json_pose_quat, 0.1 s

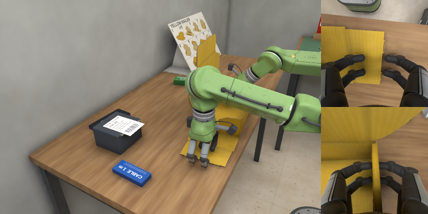R 580 -129 23, 66 -3 -75, 2 -100 5, 5, tips 19 -10 128, 18 11 129, -18 10 129, -18 -11 128. L 523 241 8, 0 -8 -100, -5 100 -8, 39, tips 18 28 130, 18 -27 130, -18 -28 130, -18 27 130. Base. Camera 322 804 512, 46 -75 -48, -87 -50 -5
{"right": {"position": [0.580, -0.129, 0.023], "rotation": [0.023, 0.936, 0.018, 0.351], "gripper": 0.005, "thumb": [0.019, -0.010, 0.128], "index": [0.018, 0.011, 0.129], "middle": [-0.018, 0.010, 0.129], "ring": [-0.018, -0.011, 0.128]}, "left": {"position": [0.523, 0.241, 0.008], "rotation": [0.002, 0.024, -0.999, 0.042], "gripper": 0.039, "thumb": [0.018, 0.028, 0.130], "index": [0.018, -0.027, 0.130], "middle": [-0.018, -0.028, 0.130], "ring": [-0.018, 0.027, 0.130]}, "base": [0.000, 0.000, 0.000]}

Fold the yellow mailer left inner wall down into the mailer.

{"right": {"position": [0.580, -0.130, 0.015], "rotation": [0.020, 0.933, 0.020, 0.360], "gripper": 0.000, "thumb": [0.019, -0.002, 0.123], "index": [0.018, -0.005, 0.118], "middle": [-0.018, -0.005, 0.118], "ring": [-0.018, 0.003, 0.120]}, "left": {"position": [0.524, 0.237, 0.000], "rotation": [0.000, 0.024, -0.999, 0.042], "ring": [-0.018, 0.028, 0.130]}}
